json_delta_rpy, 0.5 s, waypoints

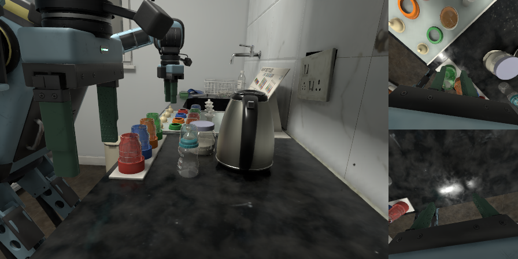R 402 -430 180, 0 1 -100, -1 -100 -1, 89. L 401 160 146, 1 -1 -100, 58 -81 2, 34. Base. Camera 534 -680 276, -5 96 -27, 100 6 3

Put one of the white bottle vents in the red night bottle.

{"right": {"position": {"x": 0.0, "y": -0.3, "z": 0.0}}, "left": {"position": {"x": 145.6, "y": 101.0, "z": -19.3}, "rotation": {"roll": 0.3, "pitch": 0.0, "yaw": 0.0}}, "base": {"forward": 0.1, "left": 0.1, "turn_left": 0.0}}
